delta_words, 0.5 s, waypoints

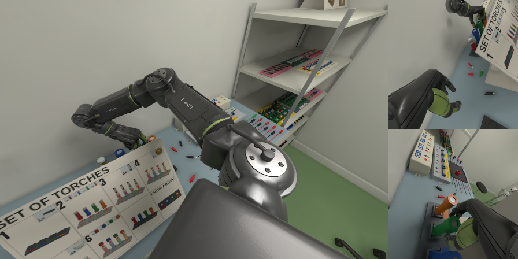R -255 493 399, 1 100 -1, 99 -1 16, 39, tips 15 19 124, 23 75 126, 6 72 125, -10 42 57, -22 42 52. L -556 388 24, 0 100 0, -2 0 -100, 13, tips 15 -27 124, 15 -66 125, 7 -44 74, -10 -40 66, -21 -39 60. Base. Head -59 44. Camera 619, 0 70 72, 100 0 0

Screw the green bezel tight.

R right 2 up 2 away 2 ccw 58 open 3t500498500i500502500m500503500r500499507l500498506 L right 0 close 1t500500500i499500500m500500500r500500500l500500500 B500500500 E501500
